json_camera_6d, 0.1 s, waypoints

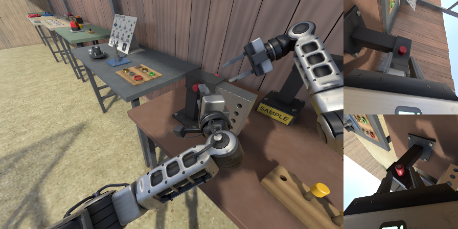R 210 -153 507, -80 36 47, 46 88 12, 46. L 94 -60 436, -5 -62 78, -5 -78 -62, 44. Base. Camera 419, 0 -76 -65
{"right": {"position": [0.210, -0.153, 0.507], "rotation": [0.369, -0.310, 0.876, 0.465, 0.878, 0.115], "gripper": 0.046}, "left": {"position": [0.094, -0.060, 0.436], "rotation": [-0.998, 0.067, -0.010, -0.046, -0.780, -0.624], "gripper": 0.044}, "base": [0.000, 0.000, 0.000]}

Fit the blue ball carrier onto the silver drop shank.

{"right": {"position": [0.241, -0.159, 0.499], "rotation": [0.442, -0.386, 0.810, 0.598, 0.799, 0.054], "gripper": 0.046}, "left": {"position": [0.087, -0.049, 0.426], "rotation": [-0.976, 0.098, 0.196, -0.190, -0.821, -0.538], "gripper": 0.044}, "base": [0.000, 0.000, 0.000]}
